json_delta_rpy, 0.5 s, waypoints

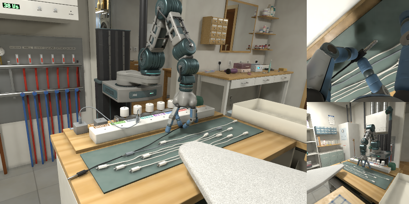R 511 53 829, 0 0 -100, 99 16 0, 6, tips 0 -13 156, 98 0 156, 0 12 156, -98 0 156. Base. Camera 1155 -541 1180, -80 53 -28, 54 84 4

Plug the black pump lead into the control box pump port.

{"arm": {"position": {"x": -41.1, "y": 53.8, "z": 56.8}, "rotation": {"roll": -3.0, "pitch": 10.8, "yaw": 8.7}, "grip": 0.00, "thumb": {"thumb_x": 0.0, "thumb_y": 5.9, "thumb_z": -3.0}, "index": {"index_x": -0.2, "index_y": 0.0, "index_z": 0.1}, "middle": {"middle_x": 0.0, "middle_y": -9.4, "middle_z": -4.8}, "ring": {"ring_x": 0.2, "ring_y": 0.0, "ring_z": 0.1}}}
